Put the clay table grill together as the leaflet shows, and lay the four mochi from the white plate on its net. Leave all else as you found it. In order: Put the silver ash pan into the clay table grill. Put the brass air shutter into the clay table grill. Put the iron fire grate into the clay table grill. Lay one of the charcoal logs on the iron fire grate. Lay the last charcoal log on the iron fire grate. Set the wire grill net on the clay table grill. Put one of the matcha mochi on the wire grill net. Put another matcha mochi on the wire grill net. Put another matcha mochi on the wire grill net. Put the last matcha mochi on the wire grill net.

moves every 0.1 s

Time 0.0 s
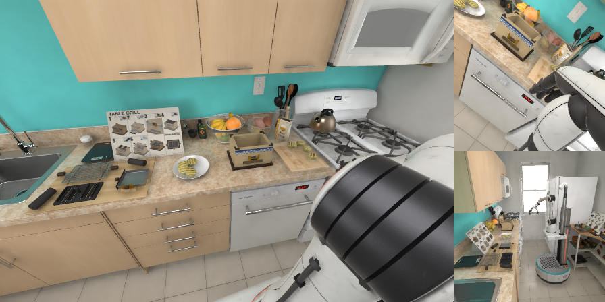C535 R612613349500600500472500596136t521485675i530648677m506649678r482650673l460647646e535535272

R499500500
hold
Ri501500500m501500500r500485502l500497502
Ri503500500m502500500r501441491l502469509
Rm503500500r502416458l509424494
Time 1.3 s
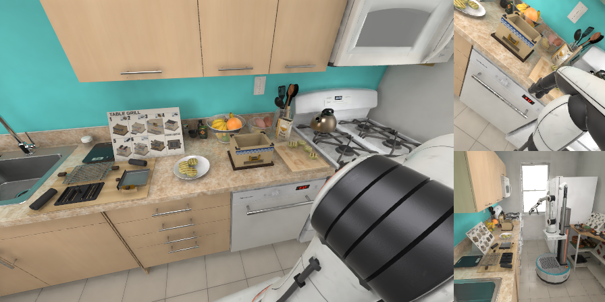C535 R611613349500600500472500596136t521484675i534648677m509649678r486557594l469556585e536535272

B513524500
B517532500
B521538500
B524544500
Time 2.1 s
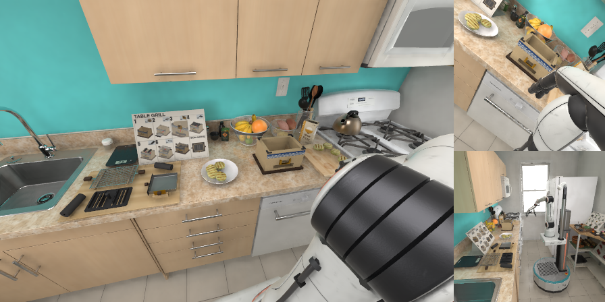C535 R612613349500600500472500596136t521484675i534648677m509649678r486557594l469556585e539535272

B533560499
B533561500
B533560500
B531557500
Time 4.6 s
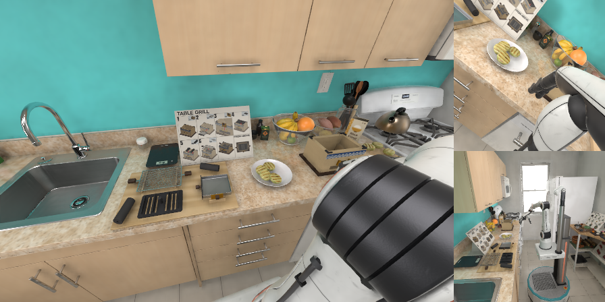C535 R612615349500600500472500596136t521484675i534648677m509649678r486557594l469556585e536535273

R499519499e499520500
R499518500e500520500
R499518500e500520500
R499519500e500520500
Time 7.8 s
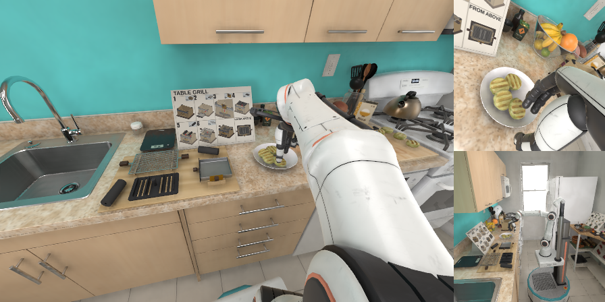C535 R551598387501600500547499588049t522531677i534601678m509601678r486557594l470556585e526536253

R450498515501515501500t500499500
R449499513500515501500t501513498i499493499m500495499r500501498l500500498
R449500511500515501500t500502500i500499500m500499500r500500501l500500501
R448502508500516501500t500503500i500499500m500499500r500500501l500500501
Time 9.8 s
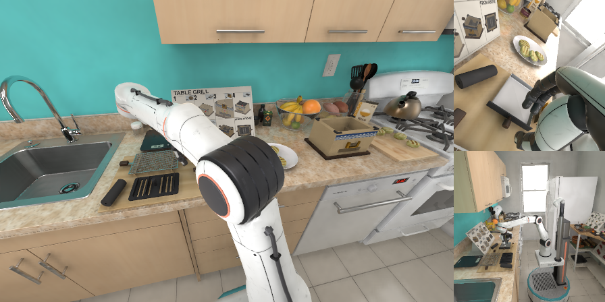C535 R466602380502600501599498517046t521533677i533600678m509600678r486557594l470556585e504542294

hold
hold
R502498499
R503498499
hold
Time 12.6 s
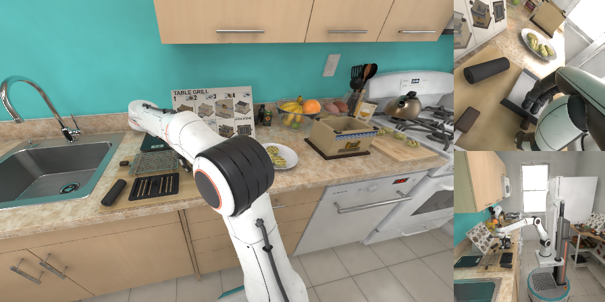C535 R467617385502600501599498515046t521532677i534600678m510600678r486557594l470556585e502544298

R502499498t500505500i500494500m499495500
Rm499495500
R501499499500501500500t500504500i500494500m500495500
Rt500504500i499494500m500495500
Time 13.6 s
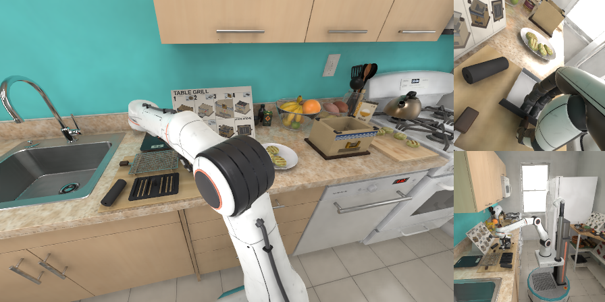C535 R467616385502600500599498515028t522541676i534589678m509590678r486557593l470556584e502544298

Rr500500496l501501496
Rt503534488i497481493m499484493r500500496l501501496
Rr500500496
Rr500501496l500501497
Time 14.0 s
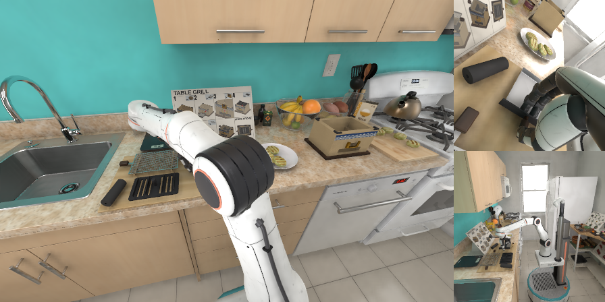C535 R467616385502600500599498515026t521542676i534588678m508589678r486557587l470557578e502544298

R501497499r500501496l500501497
R502487499
R503476500t504534488r499501496l500501497
R509469501500498500500
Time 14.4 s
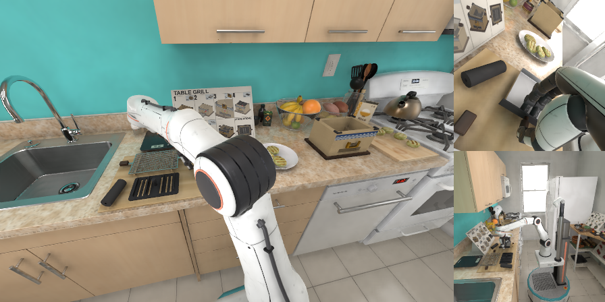C535 R468611385502600500599498515026t521542676i534588678m508589678r486558583l470558575e502544298

R516467502500496500500
R529467502500494499500r500502498l500501498
R539469503500492499500
R544470504500490499500
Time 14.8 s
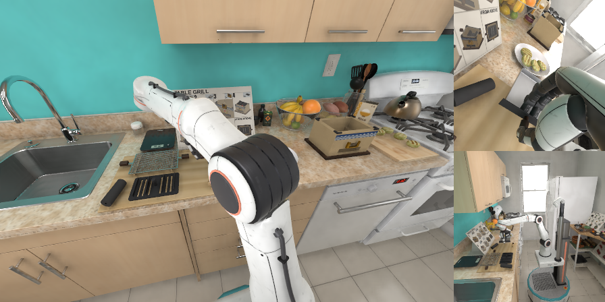C535 R476600386502600500598498522026t521542676i534588678m508589678r486559580l469559573e510540292

R545471504501490498500r499502499
R545472504501491498500
R545471504501491498500
R546470505501490498500
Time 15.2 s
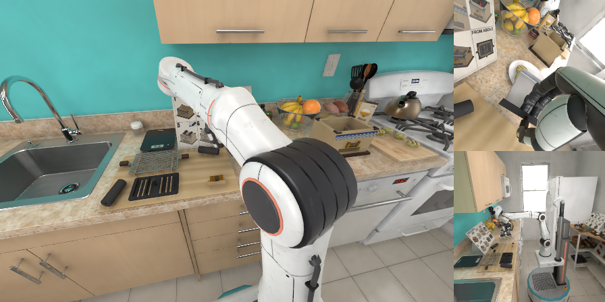C535 R498586389503600501593497538026t521542676i534588678m508589678r485561579l469560572e519536283

R546471504501490498500
R545473503502490498500
R547475503502490498500
R548478502502490498500
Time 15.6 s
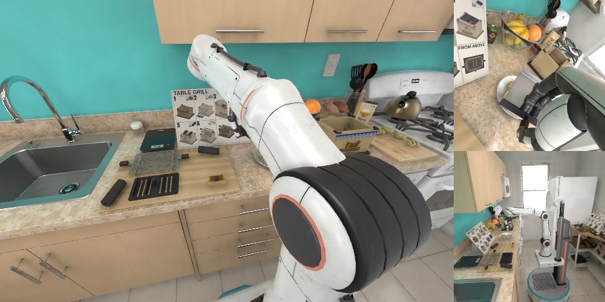C535 R518574390504600502585496552026t521542676i534588678m508589678r485561579l469560572e526535274

R550482500502491498500
R552486498502491498500
R552489497502490498500
R553493496503490498500
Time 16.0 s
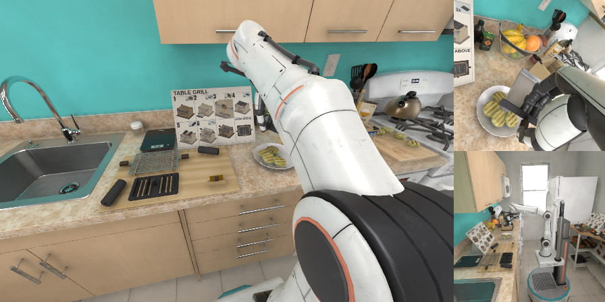C535 R540569390505600503576494565026t521542676i534588678m508589678r485561579l469560572e528535265

R553496495503490498500
R553498495503491498500
R553499495503491498500
R553499494503491499500
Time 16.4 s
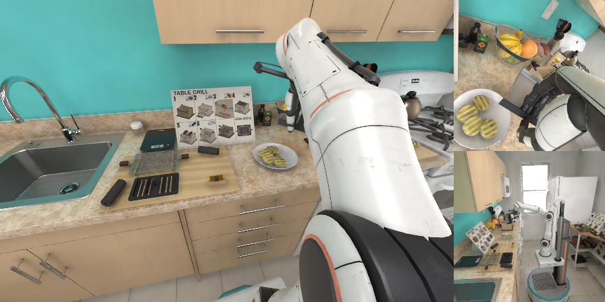C535 R560568389505600506567492574026t521542676i534588678m508589678r485561579l469560572e526535259

R553499494502491499500
R553499494502491498500
R553500495503491498500
R554499495503491498500
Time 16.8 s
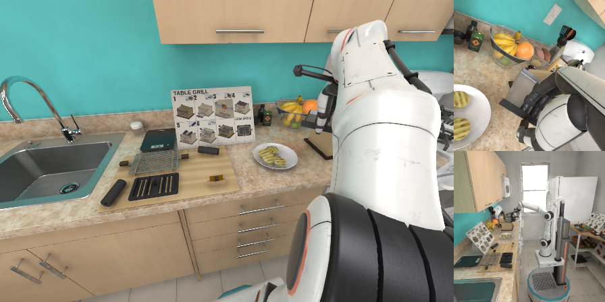C535 R586568386504600509553490584026t521542676i534588678m508589678r485561579l469560572e525535262

R554499495502491498500
R553500494502491499500
R553501494502491499500
R552504493502490499500
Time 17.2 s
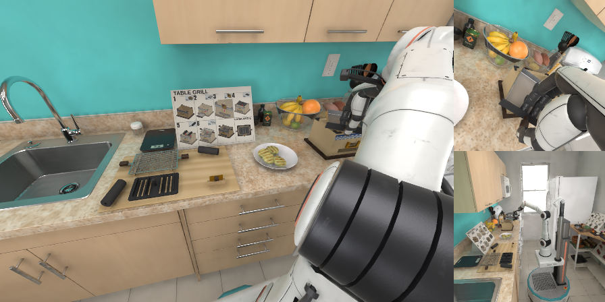C535 R606568384504599511542489590026t521542676i534588678m508589678r485561579l469560572e531535272

R551508492502490499500
R549515490503490499500
R546521488503490499500
R540528486502490499500
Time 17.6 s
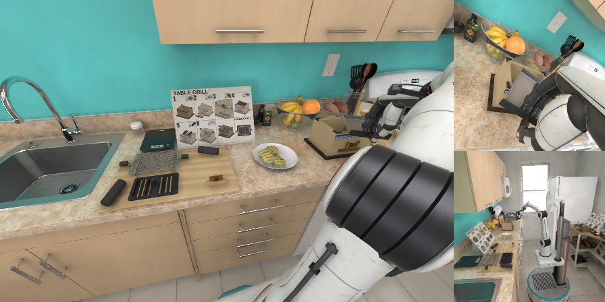C535 R630574380503599514524486596026t521542676i534588678m508589678r485561579l469560572e544537280

R536534485502490499500
R531538484502490499500
R528540483501490500500
R526541483501490500500
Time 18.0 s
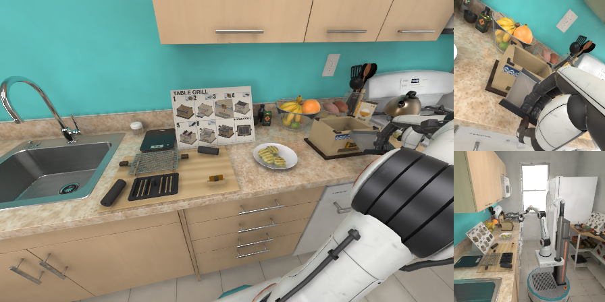C535 R645591374501599516508484598026t521542676i534588678m508589678r485561579l469560572e556541283

R525540485502491500500
R520536490502493500500
R514530497501495500500
R506521506500497500500
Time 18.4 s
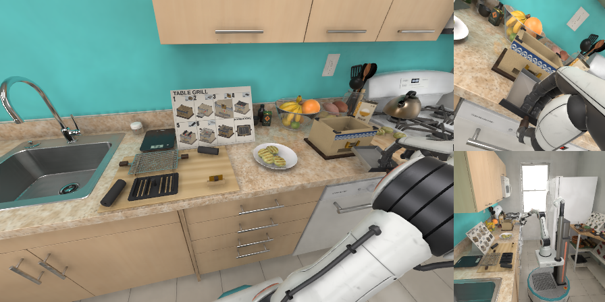C535 R654607370499598518497482598026t521542676i534588678m508589678r485561579l469560572e567546285

R500514511
R498507509500499499500
hold
hold
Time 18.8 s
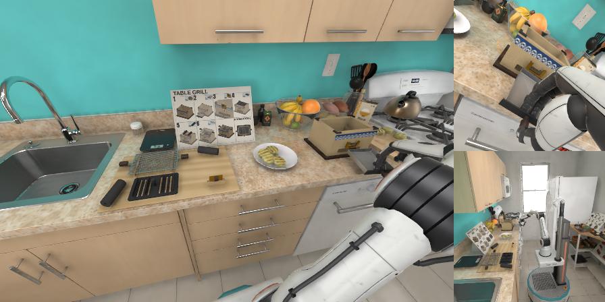C535 R655611373499598518495482598026t521542676i534588678m508589678r485561579l469560572e569547287

hold
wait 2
R498498500501500500500
R497498500
hold
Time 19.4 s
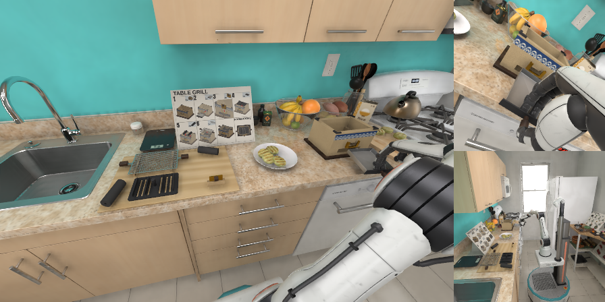C535 R654611373499598518495482598026t521542676i534588678m508589678r485561579l469560572e568547287

R498499500
hold
hold
R498501503
R497504506501501499500
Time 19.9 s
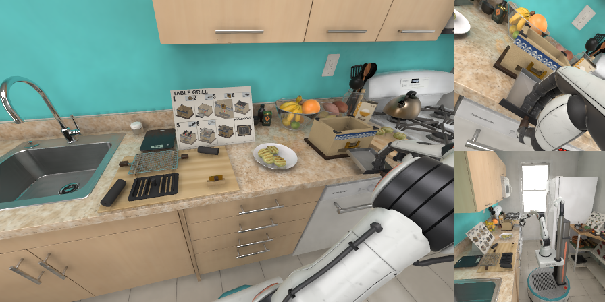C535 R654612374499598518495482598026t521542676i534588678m508589678r485561579l469560572e568547287

R496505508500502499500
R496504508
R496504508501501499500
R496505508501501499500t505534488i497480493
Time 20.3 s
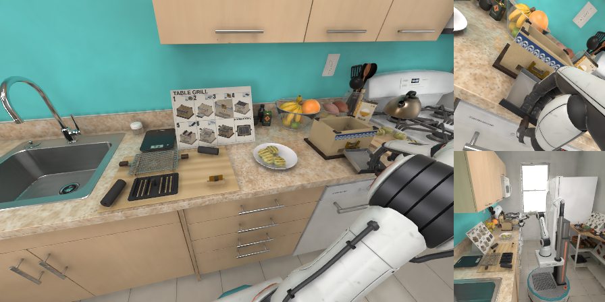C535 R652615378500598518497482598026t521542676i534588678m508589678r485561579l469560572e567547288

R497502506
R498501504
R499500503
R498500503
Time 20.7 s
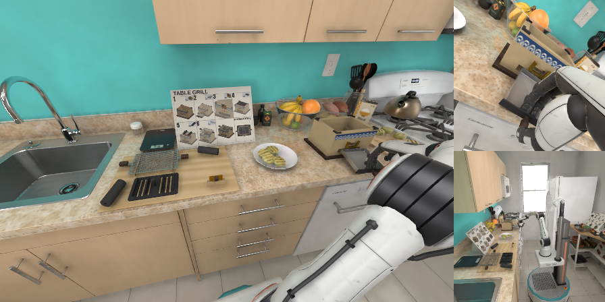C535 R652616380501598518498482598026t521542676i534588678m508589678r485561579l469560572e567547289

R498501502
R498501502
R497501502
R495500502499500499500
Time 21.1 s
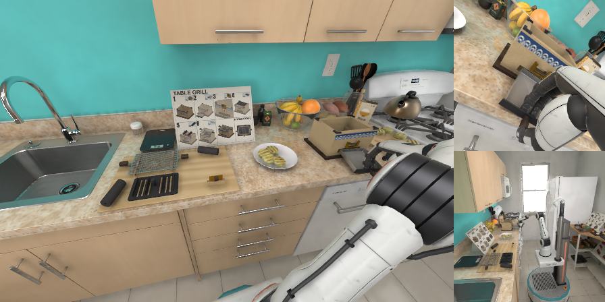C535 R651617381501598518498482598026t521542676i534588678m508589678r485561579l469560572e567547289

R493497502498500499500
R492495502498500500500
R492495502498499500500
R494495503497499500500
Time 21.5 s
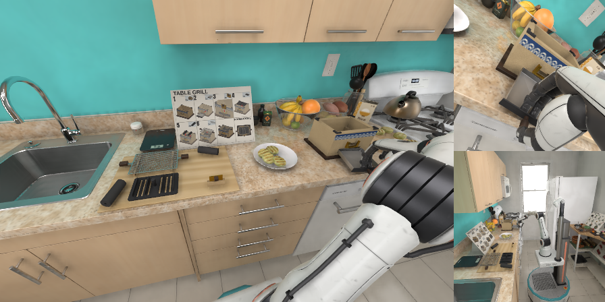C535 R648615382501599514497486599026t521542676i534588678m508589678r485561579l469560572e565546290

R498495505497498500500
R502495506497497500500
R503495507498496500500
R503495507498496499500
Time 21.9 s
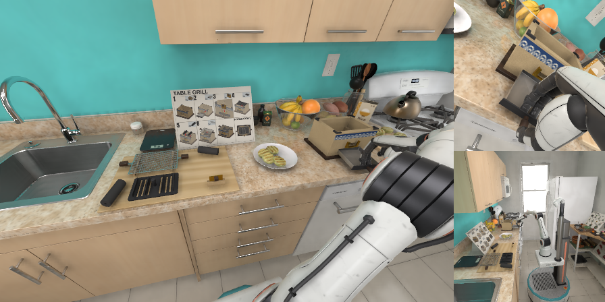C535 R649614384501599510493490599026t522542676i534588678m508589678r485561579l469560572e568548293

hold
R500498501
hold
hold
R500497505500499500500
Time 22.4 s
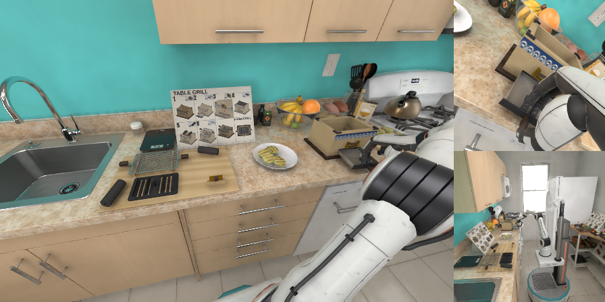C535 R650614385501600509491491599026t522542676i534588678m508589678r485561579l469560572e569550294

R502496510499497500500
R502496513498497500500
R501497514498498500500
R499497517499498499500
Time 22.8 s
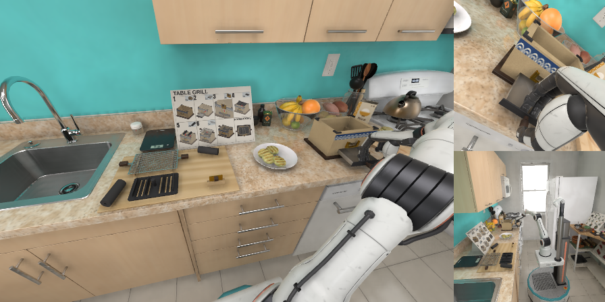C535 R651613390501600506488494599026t522542676i534588678m508589678r485561579l469560572e574554298

R497497520
R497497520500499500500
R497497517500499500500
R499498510
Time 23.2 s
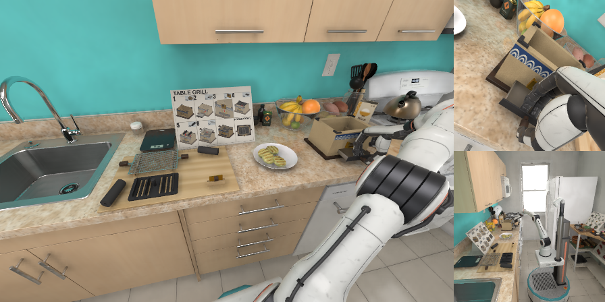C535 R650612398501600504485496599026t522542676i534588678m508589678r485561579l469560572e577559304

hold
hold
R499499499t503526492i497485495m500489496
R500499498500500500500t501509498i499495499m500496499
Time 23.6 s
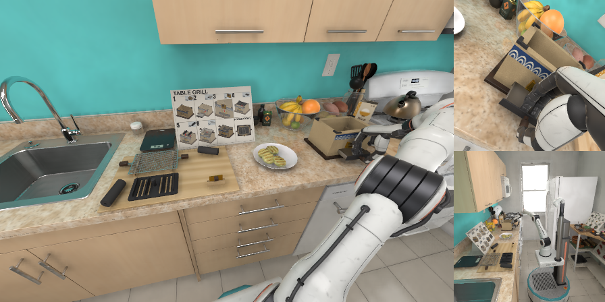C535 R650612400501600505485495599026t522542676i534588678m508589678r485561579l469560572e576559304

R500499497t500499500i500501500m500501500
R500498497t500499500
R500490496500504502500t500498500i500502500m500501500
R500482496499509504500t500498500i500502500m500502500
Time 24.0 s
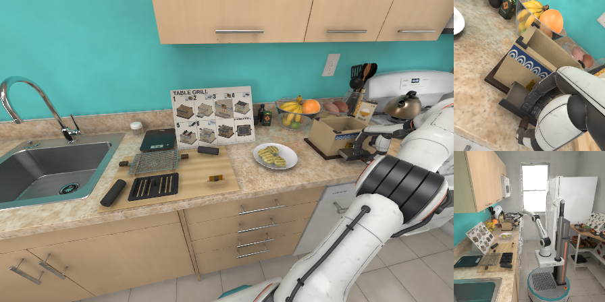C535 R650611399501600504486496599030t521539677i534590679m509591678r485561579l469560572e577559304

R500480494500513505500t500497500i500503500m500503500
R500485493500515505500t500499500i500504500r500499502l500499502
R499492490500517505500r500497509l501497508
R498499489501518505500r500498507l501498505
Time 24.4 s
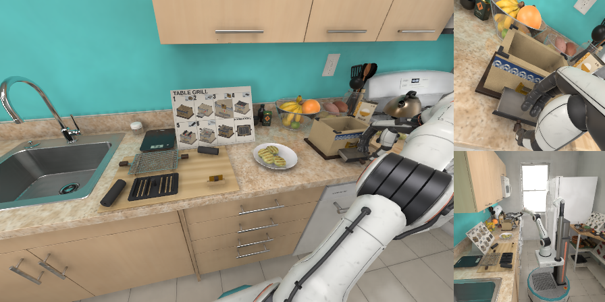C535 R650604396492600505510496599035t521537677i534595679m509594678r485559582l468558574e573554300

R498502489502518504500l501498508
R498502489502518504500r501498505l501499506
R497502489501517504500m500501500
R497502489501517503500i500499499r500498504
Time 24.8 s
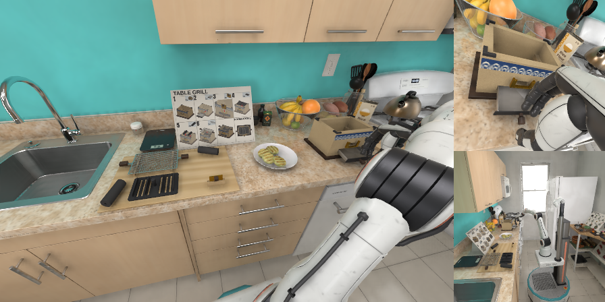C535 R649605392487599510534495594036t521538677i534595679m509594678r486557589l469556583e565548294

R497502489501518503500r500500503l501500501
R497502489502518504500
R497503489501517504500r500501502
R497503489501517504500
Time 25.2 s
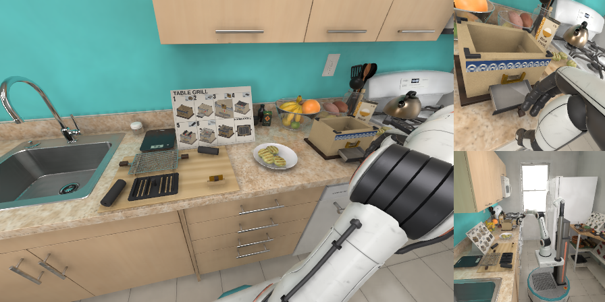C535 R648607388484597517558496581035t521538677i534594678m509595678r486556593l470556584e558543289

R497502489501518503500
R497502489501518503500
R496505491501517503500
R496510494501517504500
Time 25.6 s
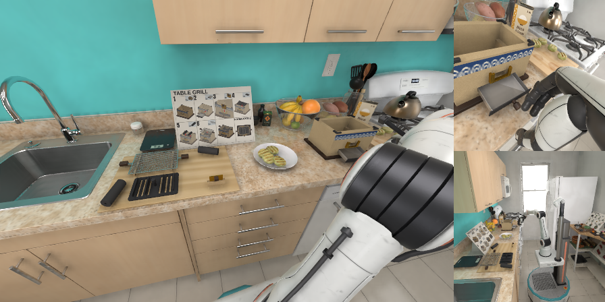C535 R647609383483596525580499560035t521538677i534594678m509595678r486557593l470556584e551540285

R497515497502517503500
R498517500502515502500
R497513505502510501500
R497506510501506500500
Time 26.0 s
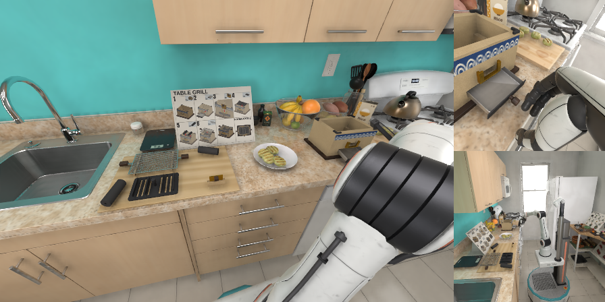C535 R647615384485594532591501541035t521538677i534594678m509595678r486557593l470556584e548539284

R497500512500503500500
R496496514
R496494515
R496493517i500501501
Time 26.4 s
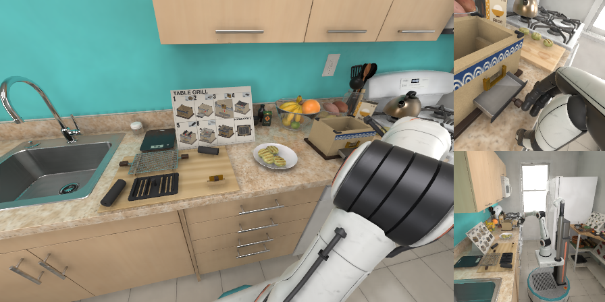C535 R646614390486594532592501538035t521538677i533594678m509595678r486557593l470556584e549539286

R495496520
R495498522
R495499520
R496499515
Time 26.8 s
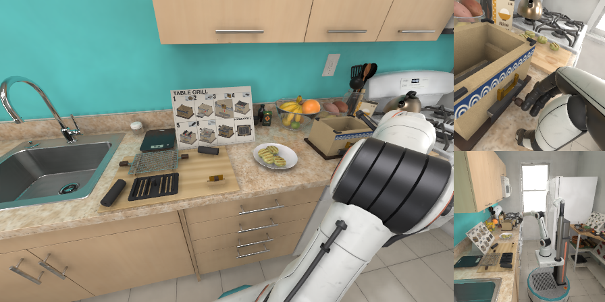C535 R644614399486594532592501538036t521538677i533595679m509595678r486557593l470556584e551541291

R497498511
R498499508
Ri501500499
hold
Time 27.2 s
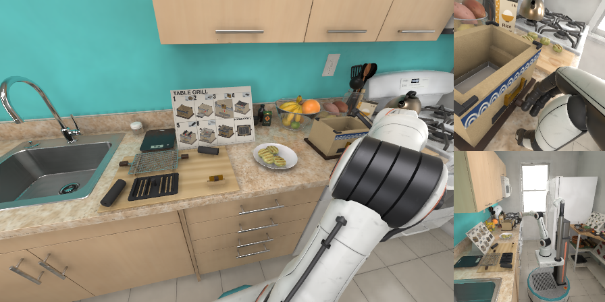C535 R644614402486594532592501538035t521538677i533594678m509595678r486557593l470556584e552542293

hold
R498498501i501501500
R498497499
R499492492i501502501
R501486483500500499500
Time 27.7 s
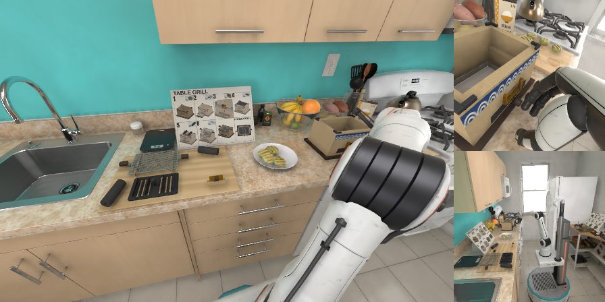C535 R643613401486594532592501538036t521538677i534595678m509595678r486557593l470556584e551541291

R503479478i500500501
R503475479501500500500i499499500
R502477484
R502482488
